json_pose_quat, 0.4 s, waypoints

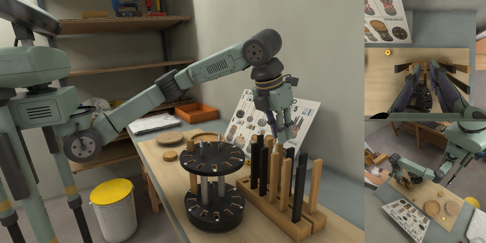R 790 -252 1036, 30 4 -95, 12 -99 0, 21. Base. Camera 398 -700 1272, 23 92 -31, 96 -27 -9
{"arm": {"position": [0.790, -0.252, 1.036], "rotation": [0.011, -0.986, -0.058, -0.154], "gripper": 0.021}, "base": [0.000, 0.000, 0.000]}

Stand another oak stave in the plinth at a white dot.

{"arm": {"position": [0.789, -0.252, 1.000], "rotation": [0.010, -0.986, -0.057, -0.157]}}
